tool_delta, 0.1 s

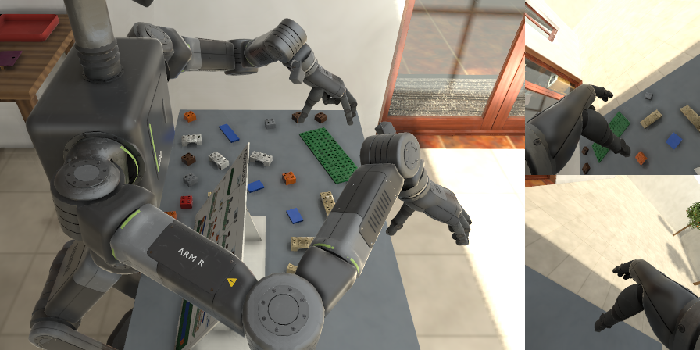R 302 641 533, 0 100 0, 100 0 2, 96, tips 15 -12 123, 21 106 124, 4 106 125, -13 107 122, -28 104 102. L 156 639 879, 0 100 0, -100 0 -1, 96, tips 15 12 123, 24 -105 124, 6 -106 125, -10 -40 69, -21 -38 65. Base. Camera 1688, 0 69 73, 100 0 0

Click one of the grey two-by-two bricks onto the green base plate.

R500500500 L500500500t500500500i500500500m500500500r500500498l500499496 B500500500
